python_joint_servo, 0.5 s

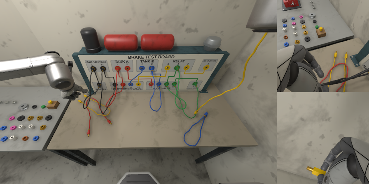R joints 153 84 -130 128 -127 109 28, 525 -445 650, 92 -39 -1, -38 -89 -27, 0, tips 18 40 122, 19 63 123, 7 48 68, -11 47 60. L joints 66 79 -70 119 -117 83 -18, 554 322 243, 43 -35 -83, 1 -92 39, 10, tips 17 -32 122, 18 -70 124, 6 -46 80, -11 -43 71. Torso joints 825. Base. Head -1 47. Camera 134 -1 704, 68 -1 -73, -1 -100 0
right.servo_j([2.673, 1.466, -2.275, 2.234, -2.210, 1.900, 0.481])
right.gripper.move(0.000)
right.move_thumb(0.018, 0.040, 0.122)
right.move_index(0.019, 0.063, 0.123)
right.move_middle(0.007, 0.048, 0.068)
right.move_ring(-0.011, 0.047, 0.060)
left.servo_j([1.159, 1.381, -1.217, 2.082, -2.035, 1.449, -0.317])
left.gripper.move(0.010)
left.move_thumb(0.017, -0.032, 0.122)
left.move_index(0.018, -0.070, 0.124)
left.move_middle(0.006, -0.046, 0.080)
left.move_ring(-0.011, -0.043, 0.071)
torso.move(0.825)
base.move(0.000, 0.000, 0.000)
head.move(-0.011, 0.821)

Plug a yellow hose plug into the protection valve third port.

right.move_thumb(0.023, 0.060, 0.112)
right.move_index(0.022, 0.046, 0.114)
right.move_ring(-0.011, 0.046, 0.060)
left.move_thumb(0.017, -0.033, 0.122)
left.move_index(0.018, -0.069, 0.124)
left.move_middle(0.006, -0.047, 0.080)
base.move(0.000, 0.000, -0.001)
